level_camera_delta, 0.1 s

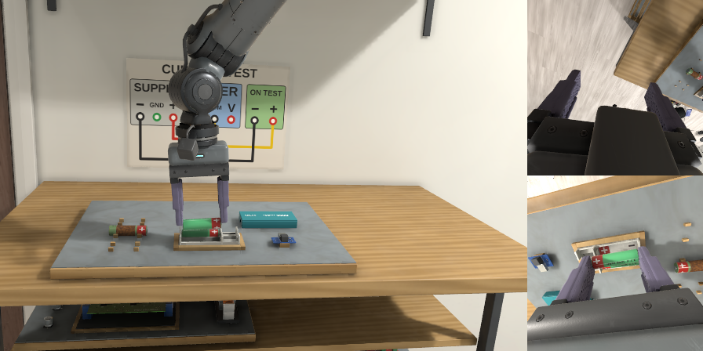R -90 267 780, 7 100 1, -99 7 -15, 63. L -521 65 735, 0 100 0, 91 0 41, 94. Base. Camera 1145, 1 24 97, 100 -6 0

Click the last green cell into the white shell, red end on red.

R499503500500500500490 B500500500
